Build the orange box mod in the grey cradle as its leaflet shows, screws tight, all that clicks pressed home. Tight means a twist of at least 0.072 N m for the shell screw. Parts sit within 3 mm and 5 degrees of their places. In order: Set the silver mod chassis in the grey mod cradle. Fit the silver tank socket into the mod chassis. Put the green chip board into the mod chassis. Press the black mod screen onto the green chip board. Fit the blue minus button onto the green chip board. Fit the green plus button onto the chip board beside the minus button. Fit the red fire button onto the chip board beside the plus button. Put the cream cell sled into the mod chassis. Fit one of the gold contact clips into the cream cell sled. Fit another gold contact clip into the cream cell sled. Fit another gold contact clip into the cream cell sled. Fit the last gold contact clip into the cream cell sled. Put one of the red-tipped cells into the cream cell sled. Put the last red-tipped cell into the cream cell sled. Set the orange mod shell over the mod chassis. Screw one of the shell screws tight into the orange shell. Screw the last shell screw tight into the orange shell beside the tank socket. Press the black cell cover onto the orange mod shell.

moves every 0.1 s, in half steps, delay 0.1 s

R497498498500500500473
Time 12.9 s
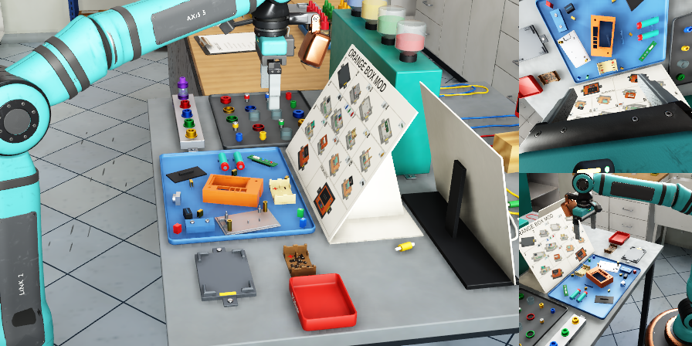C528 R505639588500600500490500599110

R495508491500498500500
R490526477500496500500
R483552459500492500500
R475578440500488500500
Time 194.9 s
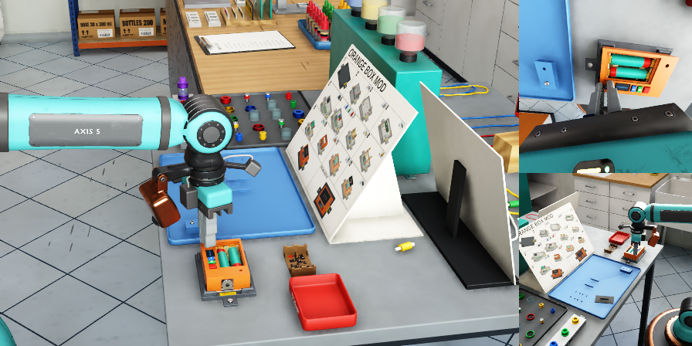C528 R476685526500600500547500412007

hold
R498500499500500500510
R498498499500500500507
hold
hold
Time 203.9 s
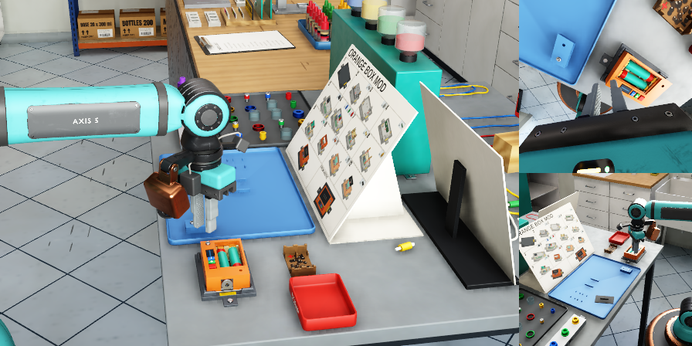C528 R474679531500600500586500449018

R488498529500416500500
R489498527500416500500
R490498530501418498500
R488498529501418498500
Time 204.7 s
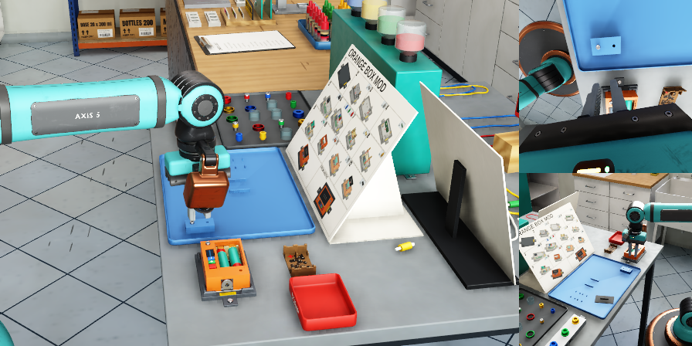C528 R471679541500600500591500542018

R489498527500416500500
R488498529500416500500
R488498529500418500500
R488498529503418500500
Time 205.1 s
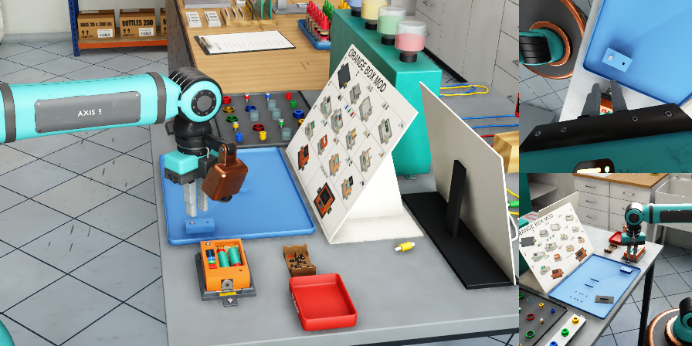C528 R470679545500600499565501576018

R491498528503418500500
R489500527502416501500
R489502527500416500500
R489506527500418500500
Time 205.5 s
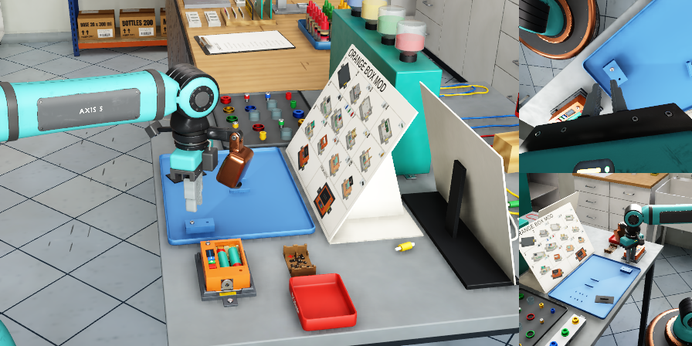C528 R468679550500600500522500598018

R490516525500430500500
R493526519500446500500
R494522511500468500500
hold
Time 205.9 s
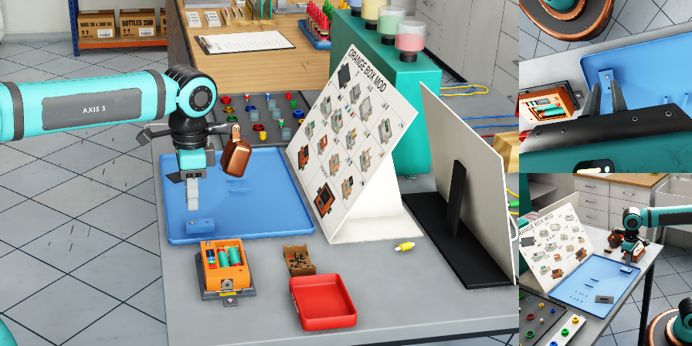C528 R467683554500600499477501597018

R497502500
hold
hold
R497520498
R495538496
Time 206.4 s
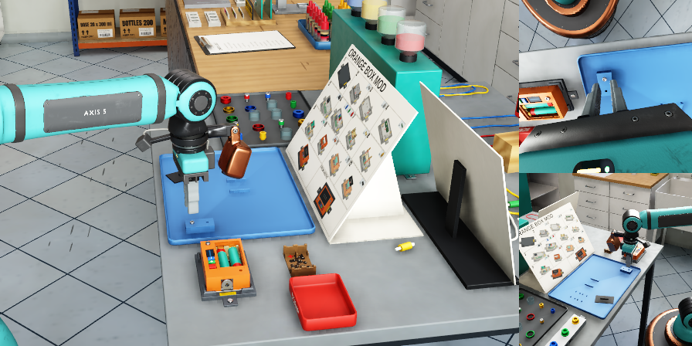C528 R467684555500600500474500596018

R495546496
R498536499
R498520499
hold
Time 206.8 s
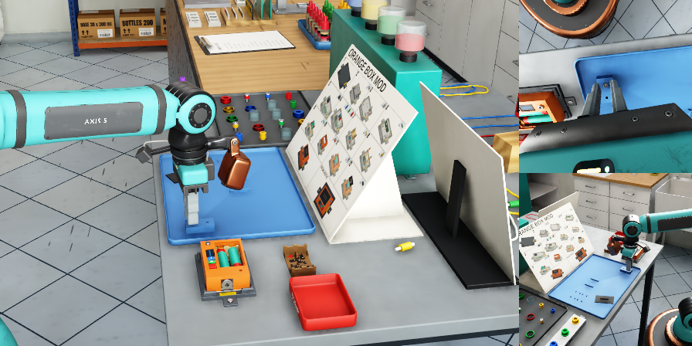C528 R467691554500600499474500596018

hold
R497498500501500498482
hold
hold
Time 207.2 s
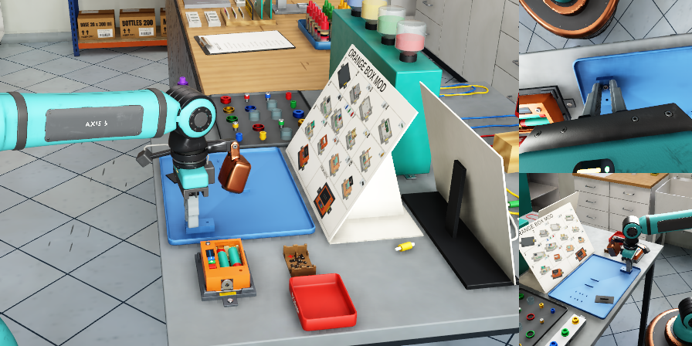C528 R467691554500600500474500596008

R498498499
hold
hold
R498468499
R498442499500496500500
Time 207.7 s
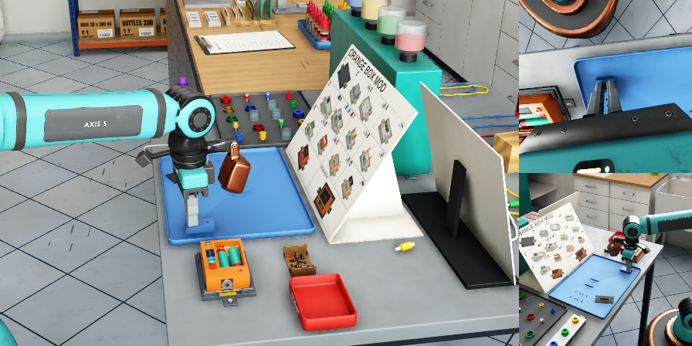C528 R467691554500600500474500596008

R503426490500482500500
R508432476500464500500
R517454462500444500500
R521474453500428500500
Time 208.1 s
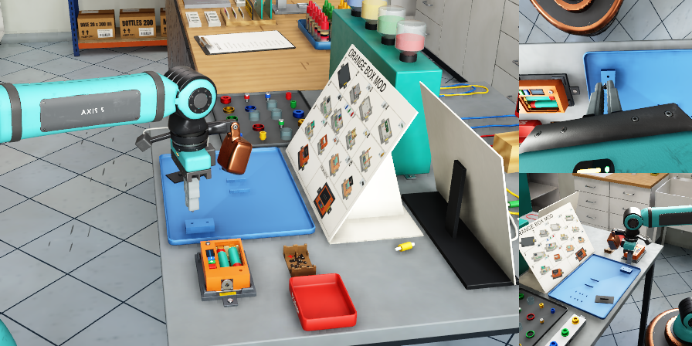C528 R468680552500600500462500592008

R522490449500420500500
R523496447500418500500
R524498446498416499500
R524500446498416499500
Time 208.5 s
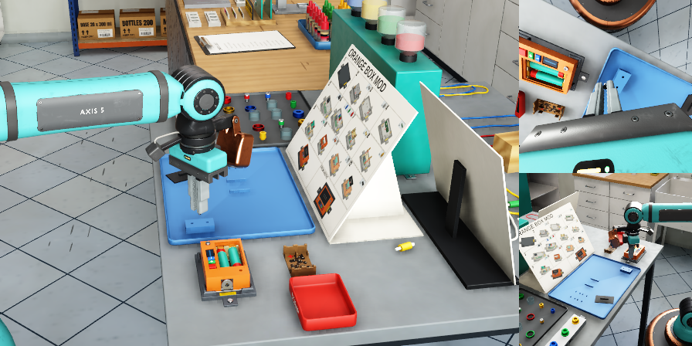C528 R472678542500600501421499562008

R524500446498416499500
R523500447500416500500
R525498448500416500500
R525498448498416499500
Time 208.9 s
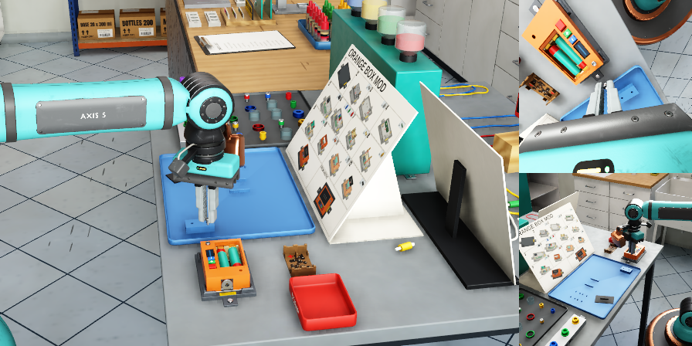C528 R477679534500600501402500518008

R524498446498416499500
R524498446498416499500
R524498446500416500500
R523498447500416500500
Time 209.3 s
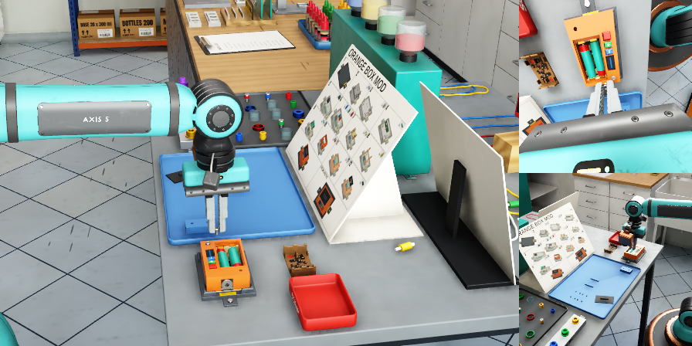C528 R481679526500600500403500475008

R523498447498416499500
R523498447498416499500
R524498446498418499500
R524498446500418500500
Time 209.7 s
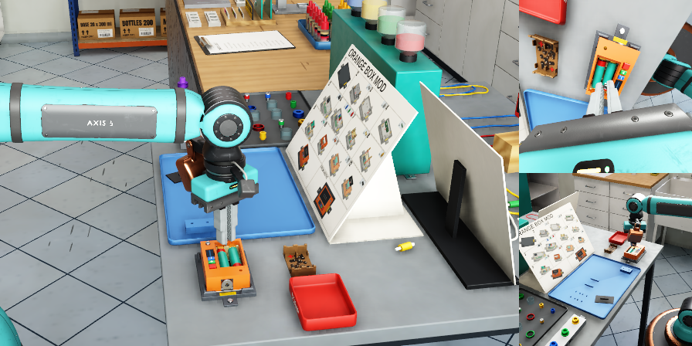C528 R485679516500600501430500429008

R523498447498418499500
R522498449498420499500
R519506456498432499500
R514516465500448500500
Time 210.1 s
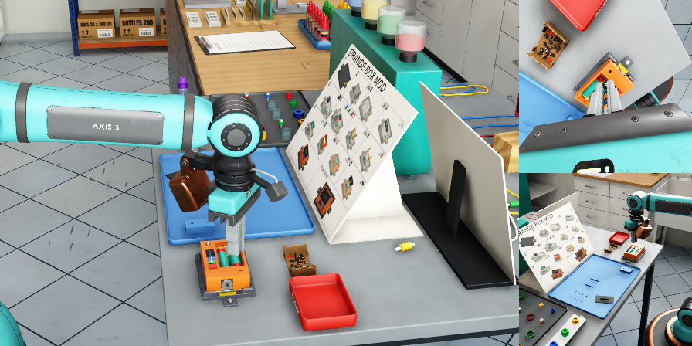C528 R489679507500600501469501405008

R507516481500468500500
hold
hold
hold
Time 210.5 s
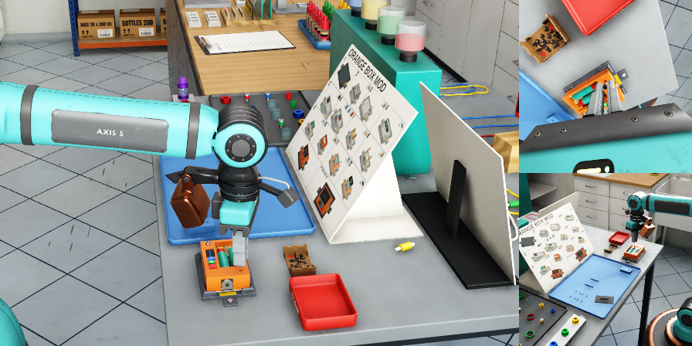C528 R491681505500600501482501402008

hold
R500500500
R500502500
R500510500
R498514499
R498512499
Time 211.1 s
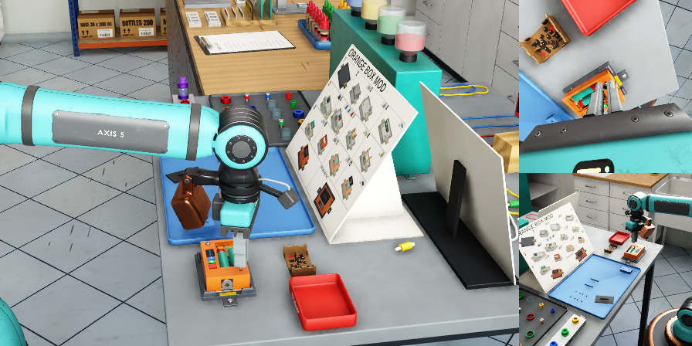C528 R491683505500600501482501402008

hold
hold
hold
R497502500
R497504500
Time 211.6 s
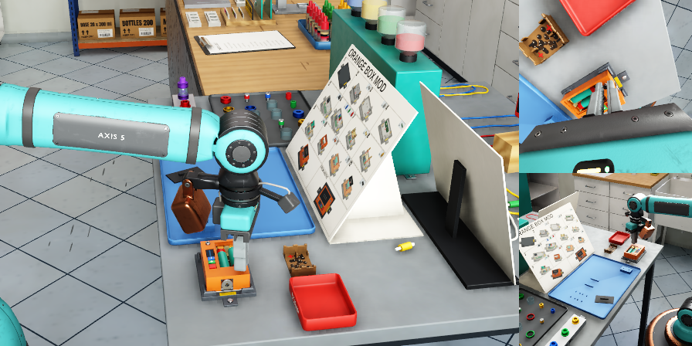C528 R491684505500600501482501402008

R497506500
R497506500500504500500
R498504499500524500500
R500500500500550500500
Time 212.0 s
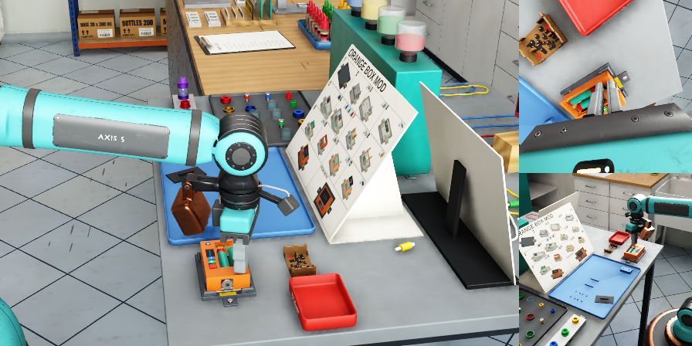C528 R491685505500600500479500402008

R498500499500586500500
R498500499500616500500
R498500499500634500500
R497500500500642500500
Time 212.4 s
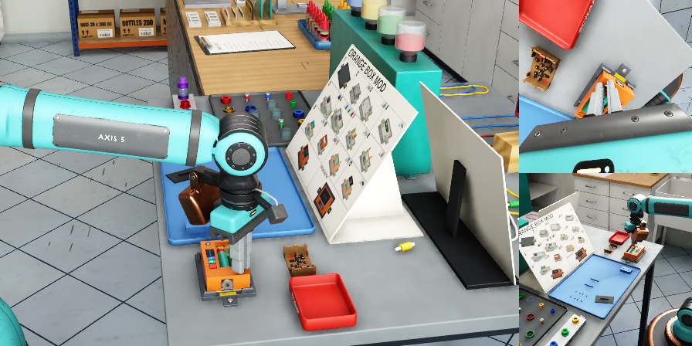C528 R491685505500600500436500423008

R497500500500644500500
R497500500500644500500
R497500500500644500500
R497500500500644500500
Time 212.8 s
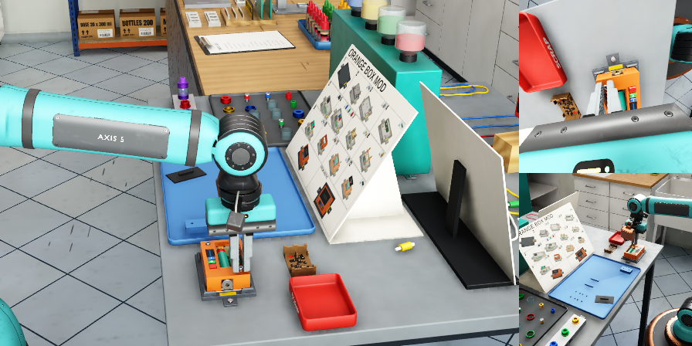C528 R491685505500600500400500506008

R497500500500644500500
R497500500500644500500
R499500502500644500500
R499500502500644500500
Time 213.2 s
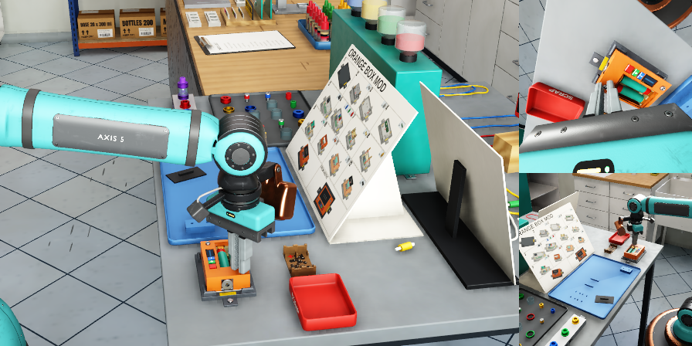C528 R491685505500600500437500578008

R499500502500644500500
R499500502500646500500
R499500502500646500500
R499500502500644500500
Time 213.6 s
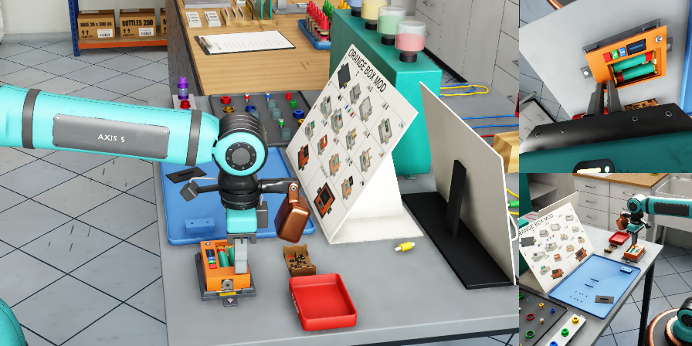C528 R491685505500600500506500600008

R500500500500644500500
R500500500500644500500
R500500500500644500500
R500500500500644500500
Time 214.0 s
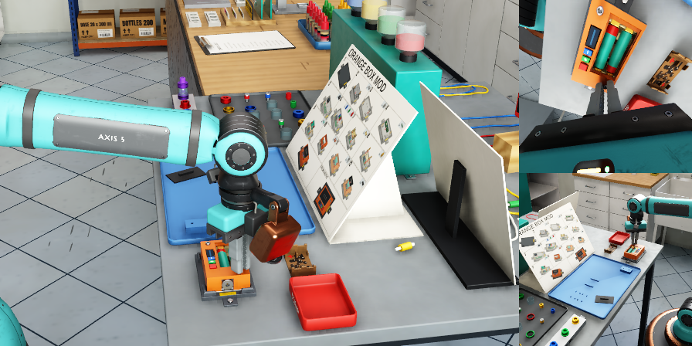C528 R491685505500600500584500554008

R500500500500644500500
R498500499500646500500
R498500499500646500500
R498500499500644500500
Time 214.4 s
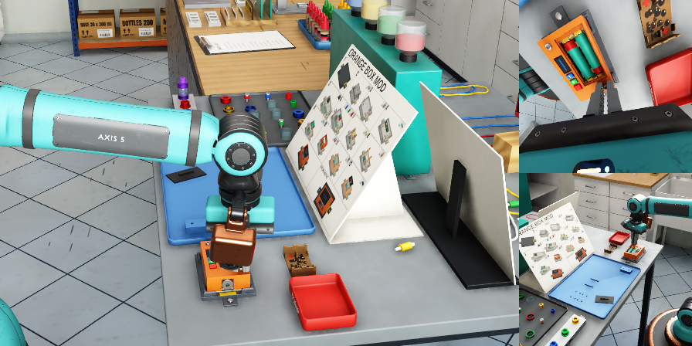C528 R491685505500600500596500474008

R498500499500644500500
R498500499500640500500
R498500499502622501500
R497500500502596501500
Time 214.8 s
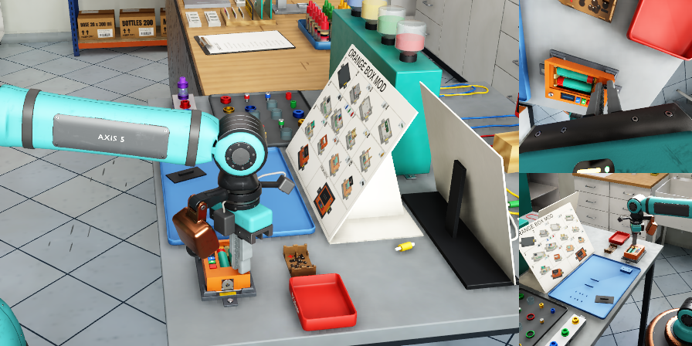C528 R491685505500600500548500412008

R497500500502558501500
R497500500500528500500
hold
hold
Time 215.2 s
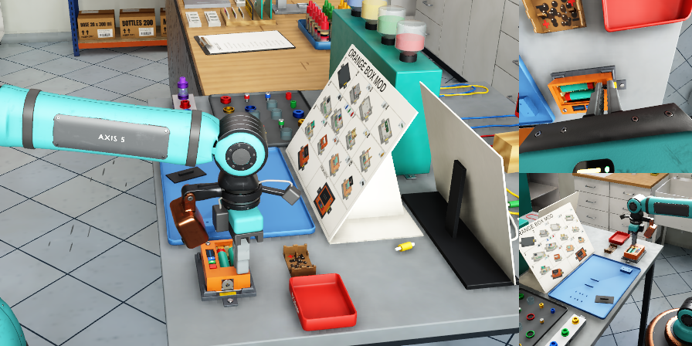C528 R491685505500600500524500403008

hold
R497500500500500500510
R497498500500496500507
R498498499500476500500
R498496499500448500500
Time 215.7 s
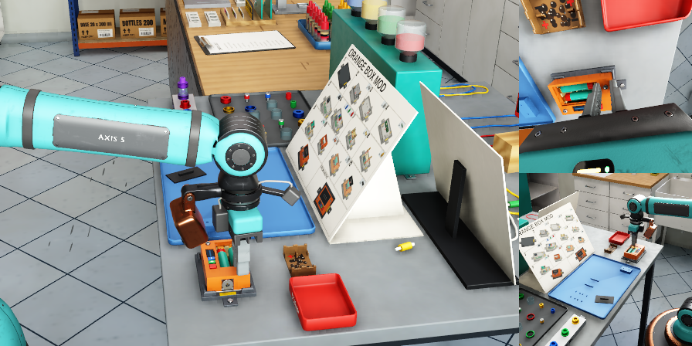C528 R491685505500600500524500403015

R500498500500412500500
R499498502500384500500
R499498502500366500500
R497498500500358500500
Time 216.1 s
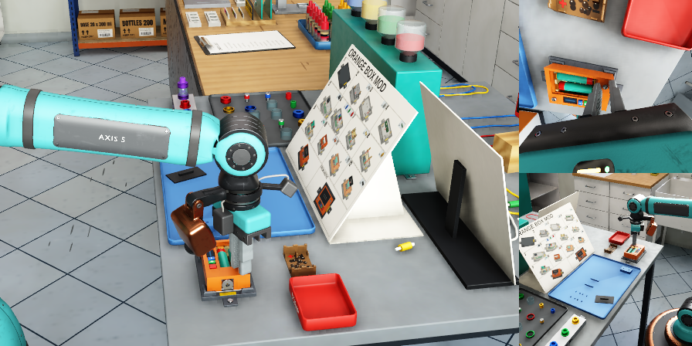C528 R491685505500600500569500427015

R497498500500356500500
R497498500500356500500
R497498500500356497500
R497498500501356498500
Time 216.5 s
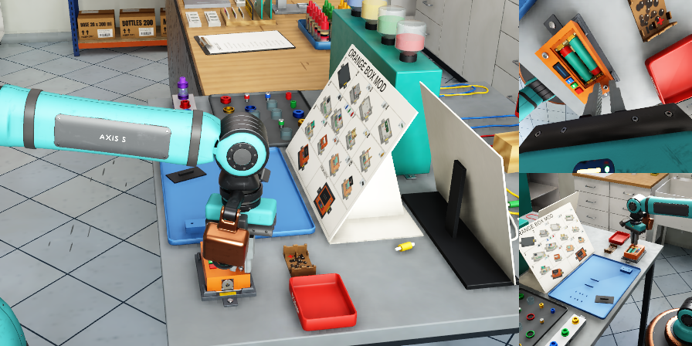C528 R491685505499600500600501502015

R497498500501356498500
R498498499500356500500
R498498499498354499500
R498498499500354497500
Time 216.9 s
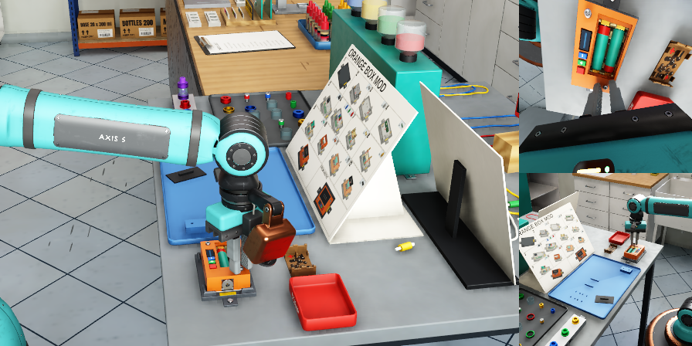C528 R491685505500600500566500575015

R497498500501354498500
R497498500500356500500
R498498499500356500500
R498498499500356500500
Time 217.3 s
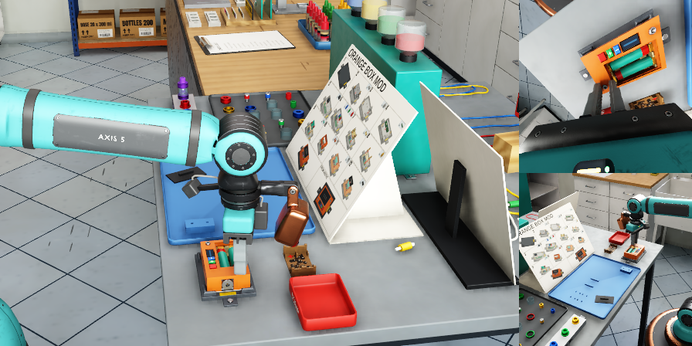C528 R491685505500600500488500599015

R498498499500356500500
R498498499500356500500
R498498499500356500500
R498498499500356500500
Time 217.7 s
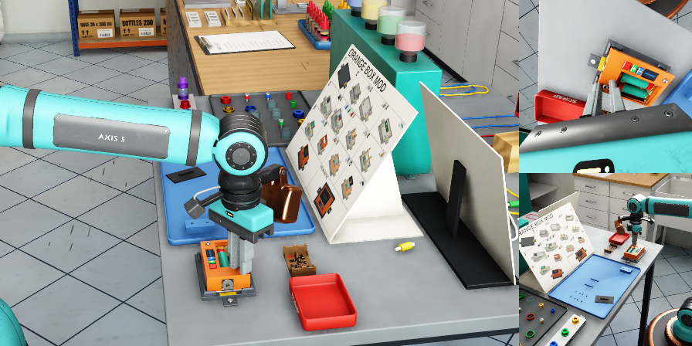C528 R491685505500600499418500557015

R497498500500356500500
R497498500502356501500
R497498500502356501500
R500498500500354500500
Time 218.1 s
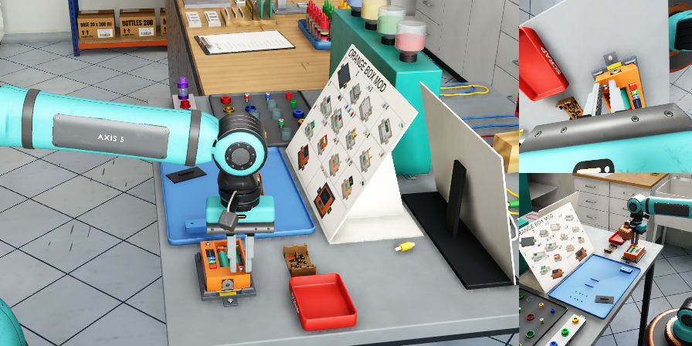C528 R491685505500600500402500478015

R500498500500354500500
R500498500500358500500
R498498499500380500500
R498498499500406500485
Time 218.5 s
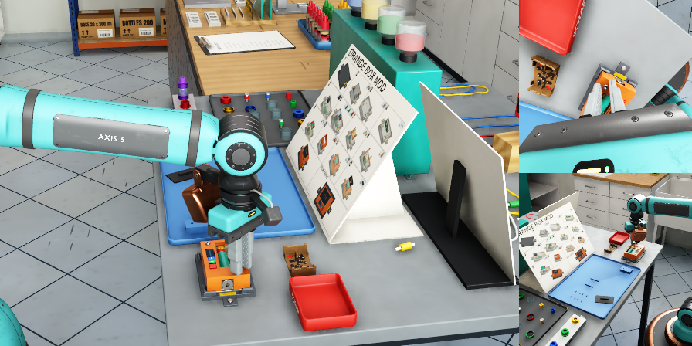C528 R491685505500600500451500413015

R497498500500442500500
hold
hold
hold
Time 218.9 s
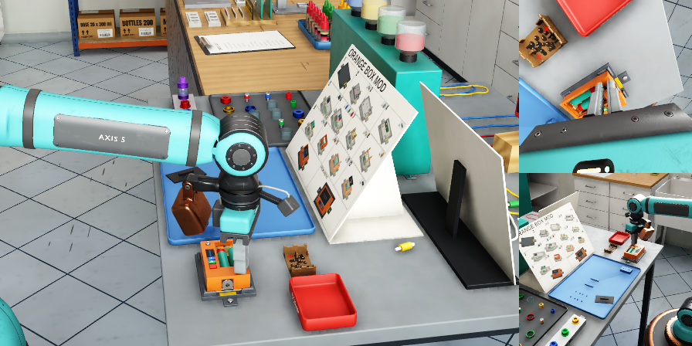C528 R491685505500600500482500402008

hold
R498498499500524500500
R498500499500550500500
R498502499500588500500
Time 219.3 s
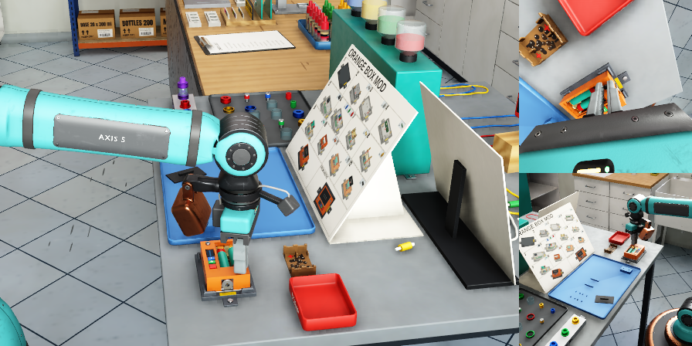C528 R491685505500600500476500403008

R497504500500616500500
R497506500500634500500
R497508500500642500500
R497508500500644500500
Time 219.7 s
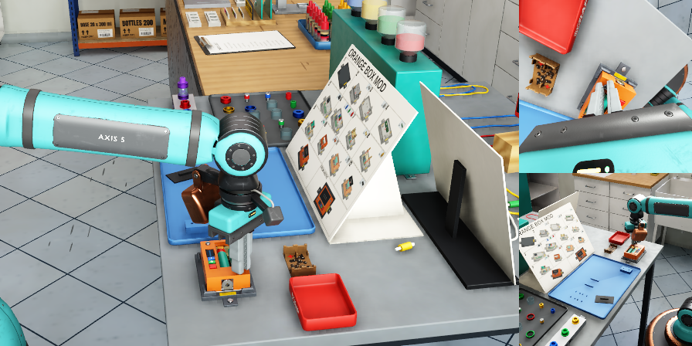C528 R491685505500600500429500430008

R497510500500646500500
R497510500500646500500
R497510500500646500500
R497510500500644500500
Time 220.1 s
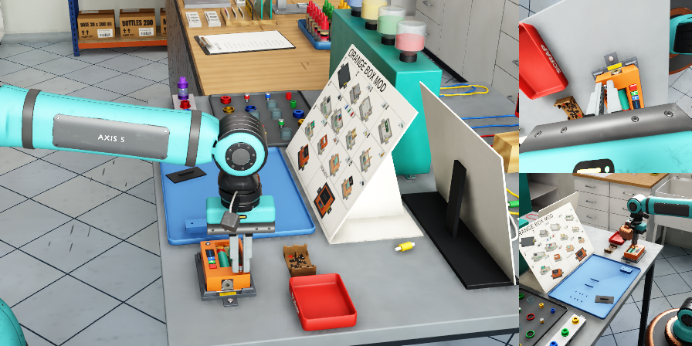C528 R491685505500600500400500506008

R497510500500644500500
R499510502500644500500
R499510502500646500500
R499510502500646500500
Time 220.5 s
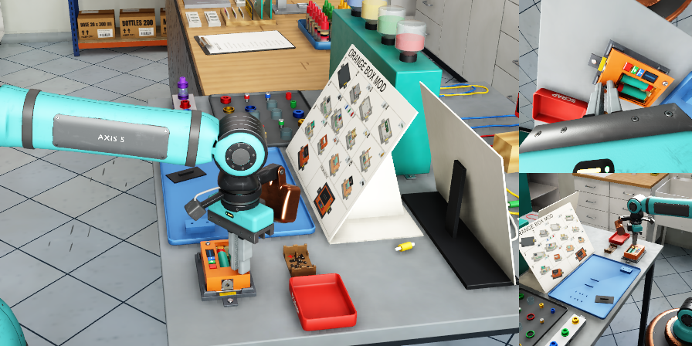C528 R491685505500600500437500578008

R499510502500646500500
R499510502500644500500
R499510502500644500500
R500510500500644500500
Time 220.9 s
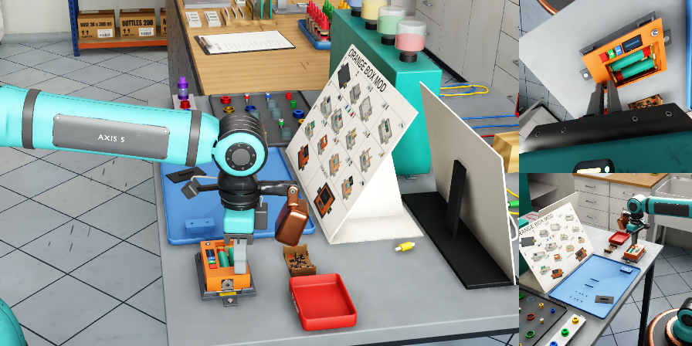C528 R491685505500600500516500599008

R500510500500646500500
R500510500500646500500
R500508500500646500500
R500506500499644502500
